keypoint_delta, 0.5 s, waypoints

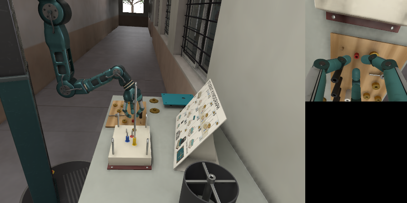R -73 524 901, 5 100 5, -95 3 30, 26, tips 0 -21 152, 18 11 152, -18 11 152. Base. Camera 586, 3 44 90, 100 -6 0

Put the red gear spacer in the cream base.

R499535502505500498496501501t500499500i500500500m500500500 B500500500
